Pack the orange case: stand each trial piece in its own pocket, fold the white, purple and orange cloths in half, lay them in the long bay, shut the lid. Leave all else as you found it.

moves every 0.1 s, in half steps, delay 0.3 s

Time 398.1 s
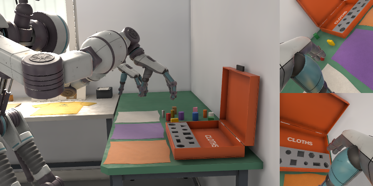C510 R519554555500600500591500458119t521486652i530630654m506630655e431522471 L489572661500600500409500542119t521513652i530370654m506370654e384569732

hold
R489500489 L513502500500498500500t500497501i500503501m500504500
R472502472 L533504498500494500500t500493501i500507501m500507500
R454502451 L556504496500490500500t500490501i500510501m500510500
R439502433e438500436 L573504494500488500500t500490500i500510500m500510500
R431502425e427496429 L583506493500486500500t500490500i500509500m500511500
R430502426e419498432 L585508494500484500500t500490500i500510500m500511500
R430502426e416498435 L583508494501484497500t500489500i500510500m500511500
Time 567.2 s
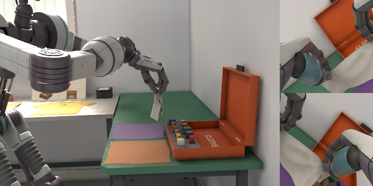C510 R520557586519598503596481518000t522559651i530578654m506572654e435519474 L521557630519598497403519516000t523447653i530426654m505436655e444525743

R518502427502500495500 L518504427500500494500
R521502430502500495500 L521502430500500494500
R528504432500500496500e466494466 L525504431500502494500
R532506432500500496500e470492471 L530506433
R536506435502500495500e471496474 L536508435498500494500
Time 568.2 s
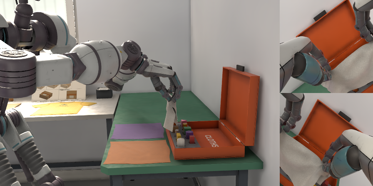C510 R533559548528596505594472518000t522560651i530578654m506572654e415518454 L534559591528596495405528516000t523447653i530426654m505436655e466560700

R507500491 L507502491
hold
L500500500499500498500
hold
hold
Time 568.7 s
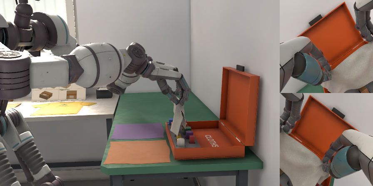C510 R538560541530595506594469518000t522560651i530578654m506572654e414518453 L538560585530595495406530516000t523447653i530426654m505436655e468562695

hold
hold
hold
hold
hold
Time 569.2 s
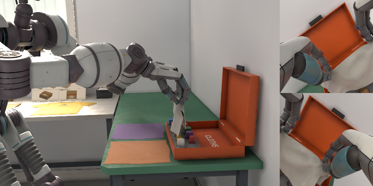C510 R538560541530595506594469518000t522560651i530578654m506572654e414518453 L538560585531595495406531516000t523447653i530426654m505436655e468562695

hold
hold
hold
hold
hold
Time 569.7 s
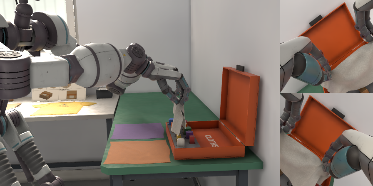C510 R538560541530595506594469518000t522560651i530578654m506572654e414518453 L538560585531595495406531516000t523447653i530426654m505436655e468562695

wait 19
Ri500496499
hold
hold
hold
R500502500
R504504500 L504502500
R511508500499500498500 L511506500
R517510500 L517512500499500498500
R521514499501500497500 L522516500
R525516499 L524516502499500498500
R526518501501500497500 L526516501
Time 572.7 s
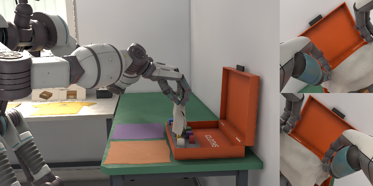C510 R540561541531595505593469518000t523560651i530578654m506572654e415519455 L540561585531595495406532516000t523447653i530426654m505436655e468562695

R528518500 L528518500499500496500
R526518501500500496500 L528518500
R526516501 L526518501499500496500e501498502
R526518501e514508514 L526518501
R526520501500500496500e514506514 L524518502500500496500
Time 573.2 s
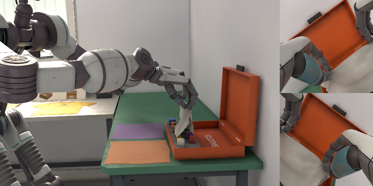C510 R546566541532594506593467518000t523560651i530578654m506572654e417522457 L547565585533594494407533516000t523447653i530426654m505436655e467563695

R526520501e509510514 L524520502
R523522500 L524522502
R523520500501502497500 L526522501499500498500
R524522502 L523522500499500496500
R523522500500500496500 L522522500
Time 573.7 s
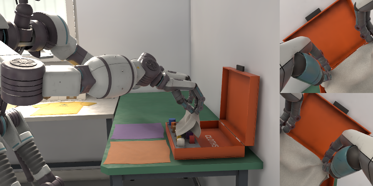C510 R553571541535594507592465518000t523560651i530578654m506571654e420524461 L554570585535594495408535516000t523447653i530426654m505436655e467563695

R522522500 L522522500499500496500
R520524501 L522524500499500496500
R522524500500500496500 L522524500
R522526500 L522524500499500498500
R522526500 L520524501499500496500
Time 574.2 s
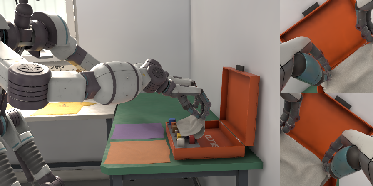C510 R559576541537593507591463517000t523560651i530578654m506571654e423528465 L560576585537593494409537516000t523447653i530426654m505436655e466565694

R522522500501500497500 L520524501
R519524499e507512514 L520526501
R522526500500500496500e510512515 L522524500501500497500
R522524502 L522524500500500496500
R522526500 L522524500499500496500e499502496
